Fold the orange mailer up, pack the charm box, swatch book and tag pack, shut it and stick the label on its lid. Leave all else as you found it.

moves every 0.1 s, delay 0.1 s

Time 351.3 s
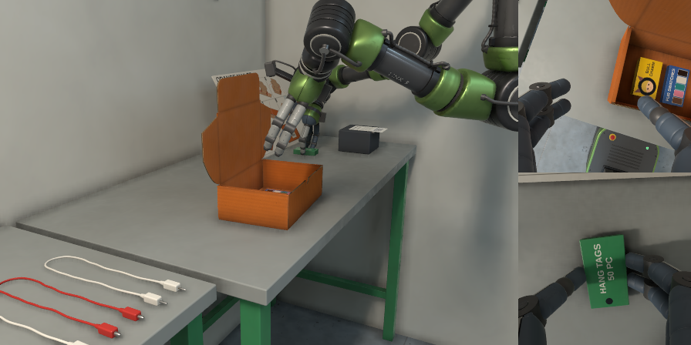C516 R539593642486599507543500590037t500474645i512528647m488529646e612509596 L510549474459590514526497596070t500544645i512457647m488457647e608529459

R501445499
R501432496
R500431482
R499439465
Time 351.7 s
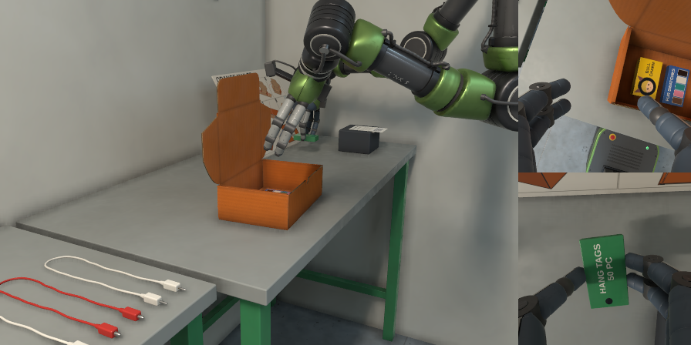C516 R539578642485599507543500590037t500474645i512528647m488529646e615512593 L510549474459590514526497596070t500544645i512457647m488457647e608529459

R497458444500499500500
R496476430
R496489421
R496494418
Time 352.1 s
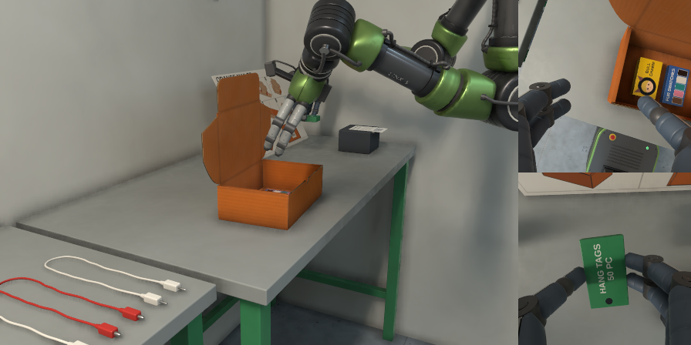C516 R538562627485599507543500590037t500474645i512528647m488529646e619518583 L510549474459590514526497596070t500544645i512457647m488457647e608529459

R497496418499499500500
R497497418
R496497419
R495497419
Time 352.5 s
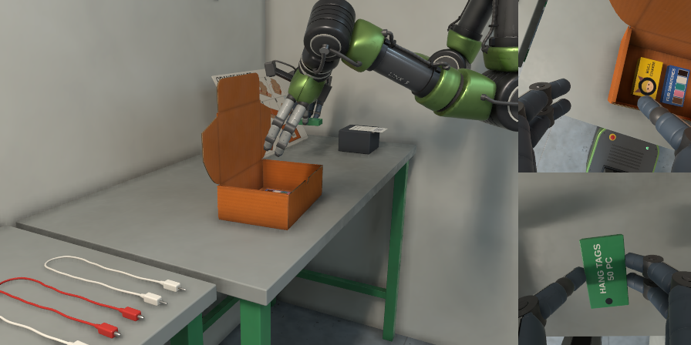C516 R536561600485599507542500591037t500474645i512528647m488528646e625524570 L510549474459590514526497596070t500544645i512457647m488457647e608529459

R492498419
R488499420500499500500
R483500421
R477500423
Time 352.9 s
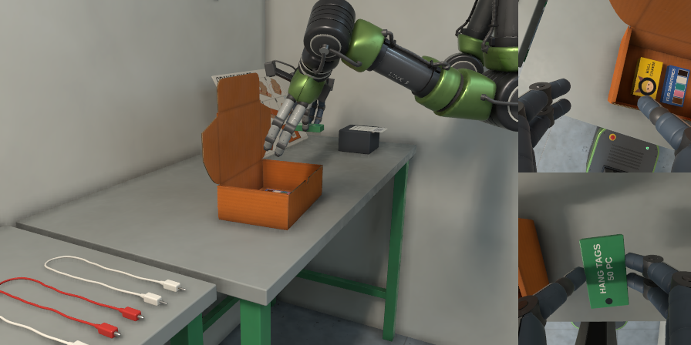C516 R533560572486599507542500591037t500474645i512528647m488528646e629526561 L510549474459590514526497596070t500544645i512457647m488457647e608529459

R472502424
R468502425499499501500
R467503426
R467505429
